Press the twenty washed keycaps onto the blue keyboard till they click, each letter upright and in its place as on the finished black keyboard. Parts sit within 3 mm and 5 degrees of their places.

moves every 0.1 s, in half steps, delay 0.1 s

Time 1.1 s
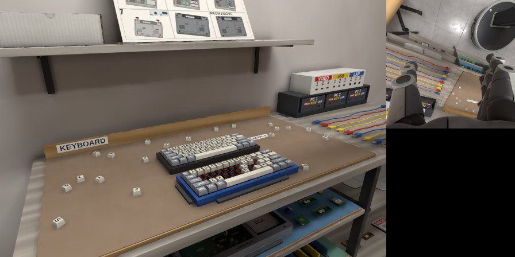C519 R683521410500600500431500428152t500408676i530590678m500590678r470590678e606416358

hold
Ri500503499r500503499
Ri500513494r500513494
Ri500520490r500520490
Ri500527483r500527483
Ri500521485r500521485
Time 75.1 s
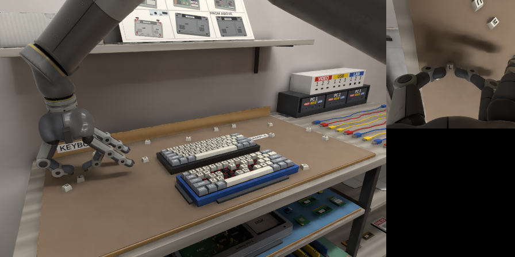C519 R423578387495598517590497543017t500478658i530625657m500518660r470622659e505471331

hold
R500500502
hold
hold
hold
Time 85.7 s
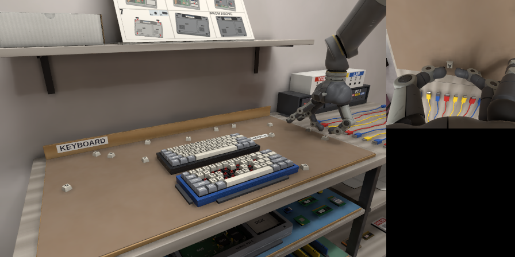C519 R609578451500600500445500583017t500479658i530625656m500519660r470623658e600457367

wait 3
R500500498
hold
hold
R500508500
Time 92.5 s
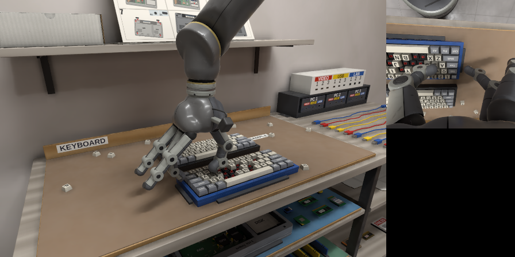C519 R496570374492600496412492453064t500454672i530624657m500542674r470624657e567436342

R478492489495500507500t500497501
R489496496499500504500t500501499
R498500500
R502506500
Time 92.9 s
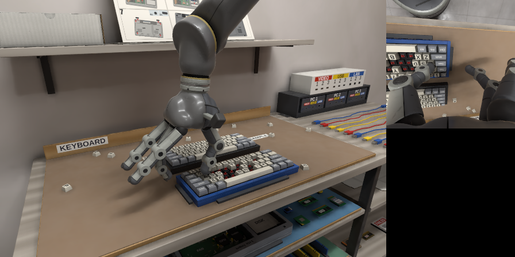C519 R492569372488599494413486453072t500450675i530624657m500545677r470624657e567436342

R500514500
R500524500
R500530500
R498536498
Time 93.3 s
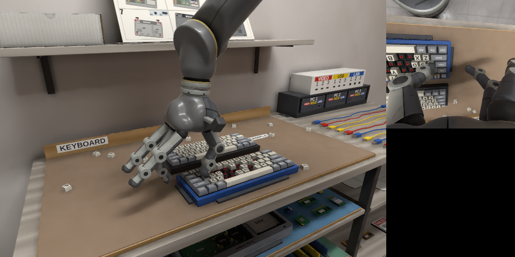C519 R492571372488599495412487454069t500453674i530624657m500545677r470624657e565437343

R497540496
R497540496
Rt500497503
R495536497491498509500t500496504
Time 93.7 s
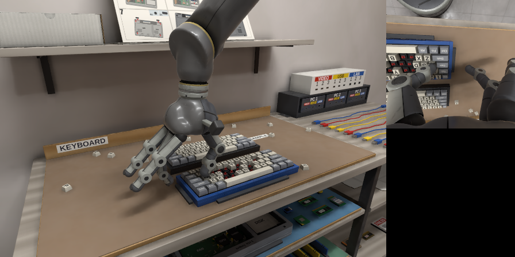C519 R492572372492600497412492454067t500455672i530624657m500545677r470624657e563437342

Rt500495504
Rt500495504
R498532498t500495504
R500502498t500495504
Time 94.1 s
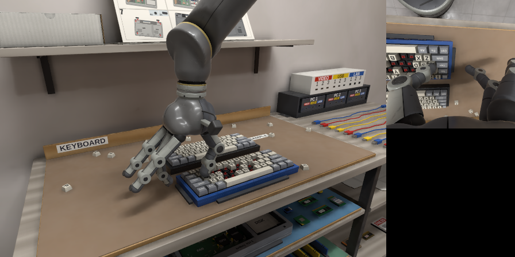C519 R492572372493600497412492453068t500454673i530624657m500545677r470624657e563437342

R500474498t500501498m500496494
R502470500t500508489m500488483e536492498
R504478501t500512483m500489485
R513492506498506502500t500511486m500490491
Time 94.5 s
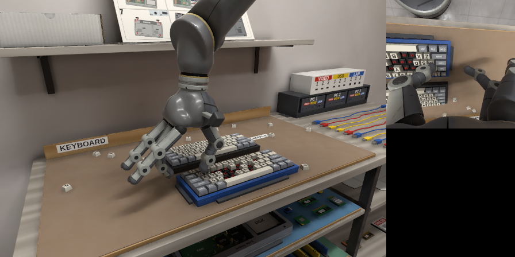C519 R492567372489599494413488453060t500455672i530624657m500539669r470624657e567436341

R530498511500514498500t500507492m500490498
R558500519499534494500t500504497m500487500
R581502528498554490500t500503500m500494500
R592504532498566488500t500504501m500494499
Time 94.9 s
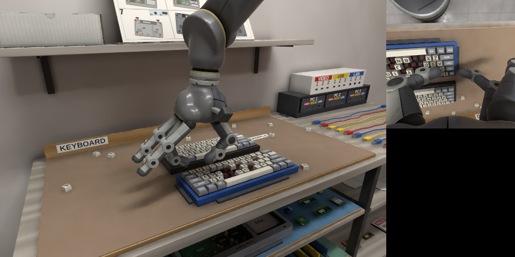C519 R502566376491599496405490471032t500468657i530624657m500523661r470624657e571433336

R596506534500572488500t500506501
R596508534500572490500t500506501
R594508532501572492500t500505500
R594508532501574492500t500504500
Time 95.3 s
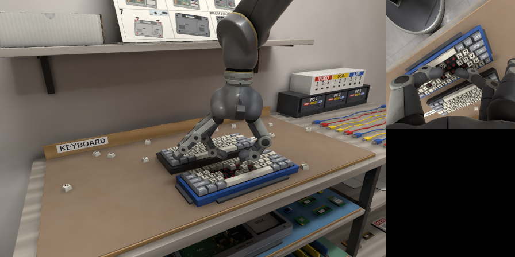C519 R523568383496600498404497526023t500474658i530624657m500519660r470624657e574430331

R594510534501574494500t500504500
R594512534501572496500t500500499i500499501m500498499r500499501
R596514534502572498500t500501499i500494505m500497499r500495505
R596516534500572498500i500501500m500499500r500501500
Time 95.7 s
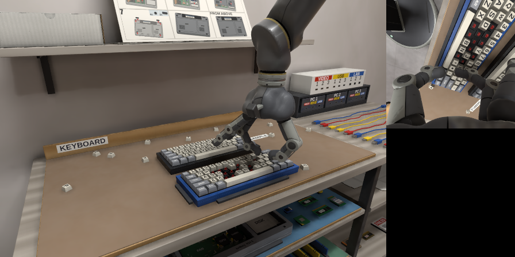C519 R545570391499600500434500575019t500476658i530624658m500518659r470624658e577430330

R596518534500570498500t500502500i500497502m500498500r500497502
R588520531500562498500i500503497m500502501r500502498
R573522525502548500500r500503497
R549522517502526500500r500505496e518508522
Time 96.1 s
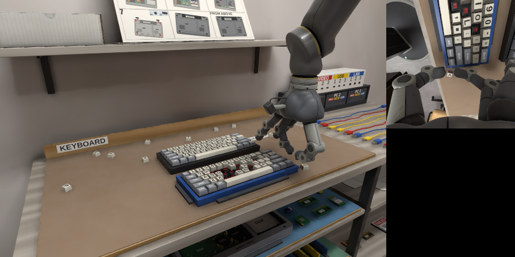C519 R563574397500600499475501597016t500478658i530622659m500517659r470619662e580431334

R528518508500510498500r500505496
R510510502t500501500
hold
R500500500
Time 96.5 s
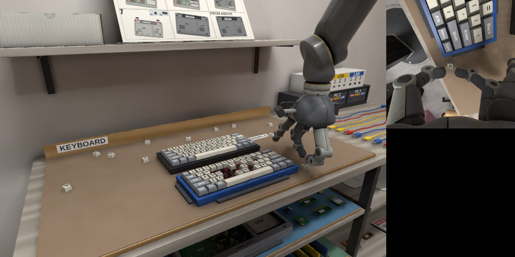C519 R570578400500600499488500599017t500478658i530624657m500519660r470624658e582433338

hold
hold
hold
R498508500
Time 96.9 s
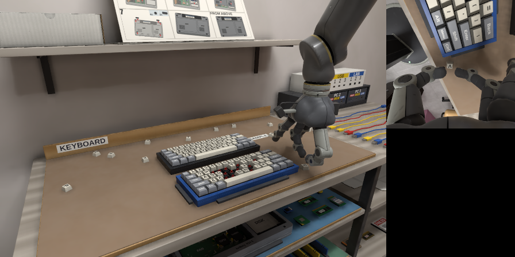C519 R571578400500600500488500599017t500479657i530624657m500519660r470623658e582433338

R500516500
R500520500
R500518500t500504500m500496500
R500512500m500495500
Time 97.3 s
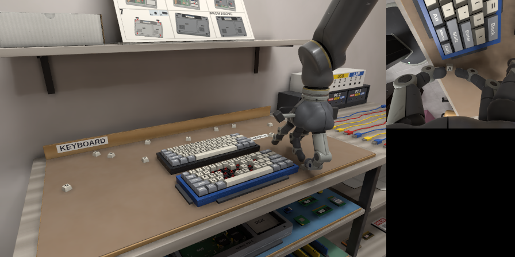C519 R570581400500600500488500599017t500479657i530624657m500519660r470623658e582434340

R500506500t500504500m500495500
Rt500504500m500495500
Rm500495500
Rt500499500m500499499
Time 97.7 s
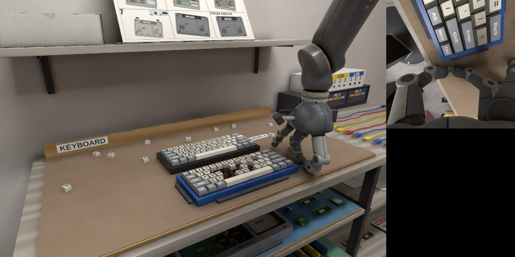C519 R570582400500600500488500599008t500483658i530624657m500514661r470623658e582435341

R500498500t500500499i500498503m500497498r500499501
R498486498i500496504r500497503
R491470495502496500500t500502499i500493506m500496499r500496504
R470456489502474500500i500492506r500496504
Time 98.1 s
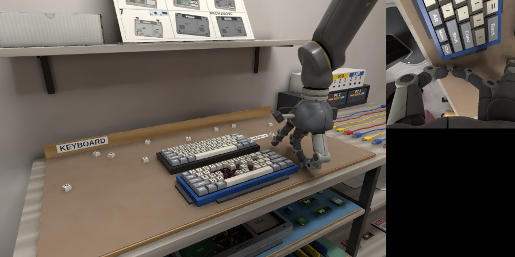C519 R570579400500600500486500599008t500482658i530620661m500513660r470621661e582433338

R449450482500452500500t500503499i500493505
R438462477498436500500i500493505m500497498r500498502
R436476478498428500500r500497502
R436488478500426500500
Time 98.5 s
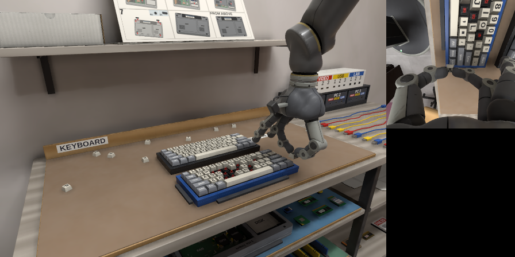C519 R557571395500600500443500582008t500482658i530612667m500513661r470617664e580430331

R436494478500426500500
R436498478498426500500t500502499r500497502
R438502477498426500500
R438504477500426502500r500496502
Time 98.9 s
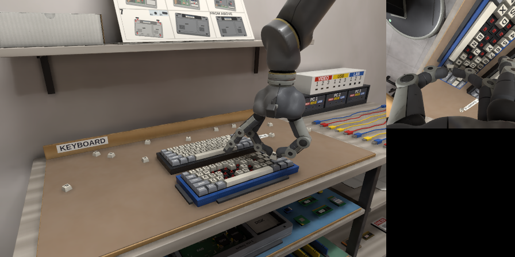C519 R543570390500600500407500537008t500483658i530611667m500513661r470613666e577430331

R438506477500426502500e498508514
R438508477500426500500
R438510479498428500500
R442510479498438502500
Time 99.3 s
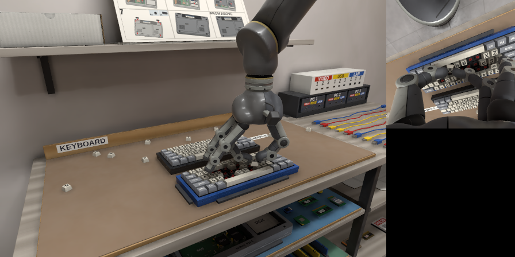C519 R530571385500600500401500487008t500483658i530611667m500513661r470610668e576431333

R451510481500450502500
R464508487500468500500
R474508490500482500500
R487504496
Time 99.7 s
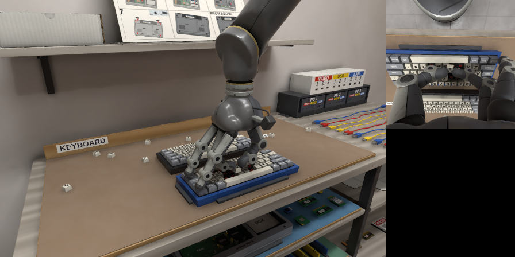C519 R520574381500600500411500454008t500483658i530611667m500513661r470610668e573434338

hold
R500500500
hold
hold
R498506500
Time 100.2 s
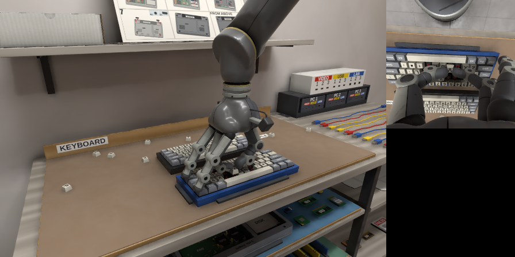C519 R519574381500600500412500453008t500483658i530611667m500513661r470610668e573434338

R498512500
R498512500
R500508498
R502506500
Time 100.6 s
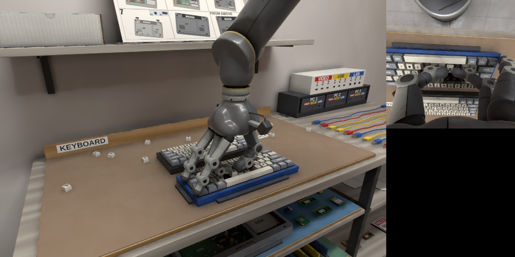C519 R519576381500600500412500453008t500483658i530611667m500513661r470611667e572435340

Rm500497499
Rt500501500m500499500r500499501
Rt500499500m500501500r500499501
Rt500497500m500502500
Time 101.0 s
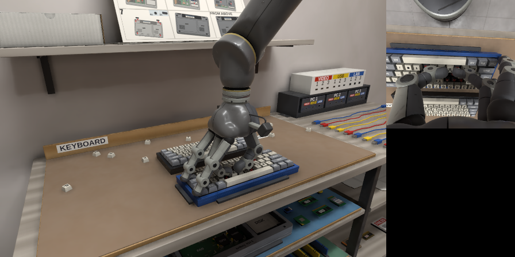C519 R519576381499600500412499453008t500483658i530611667m500514661r470612666e572435340

Rm500503500
Rt500498500
hold
hold
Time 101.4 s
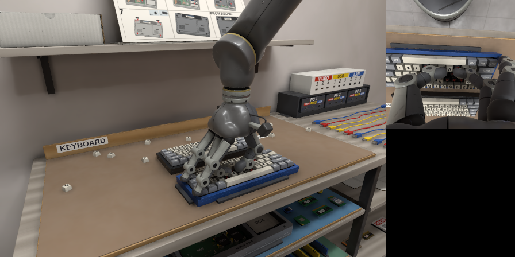C519 R519576381500600500412499453013t500480658i530611667m500516661r470612666e572435340

Rt500497500i500501500m500504500r500499500
R500496500500500502500t500489501i500506496m500512499r500505496
R500492500498500502500t500487500i500510493m500515499r500507495
R500490498498500502500t500489500i500509492r500509494
R498492498499500504500i500507494r500507495
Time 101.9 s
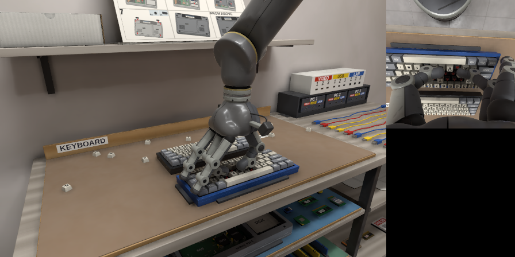C519 R519575381498600499412498453035t500470658i530619662m500528660r470617663e574434340

Rm500502500r500505496
Ri500503498
R500500500r500502498
hold
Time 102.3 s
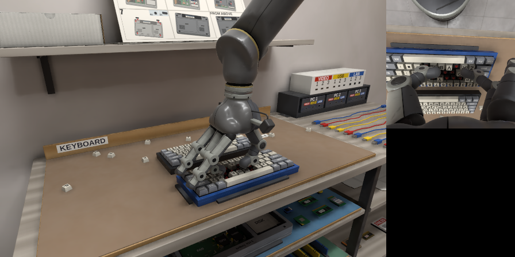C519 R519575381497600499412496453043t500466658i530625657m500532660r470624658e574434339

R498498498t500497501m500503501
R487490494497500505500t500494507m500512513
R474480486495500507500t500488516m500512516
R467478483495500509500
R463480482496500511500m500503505
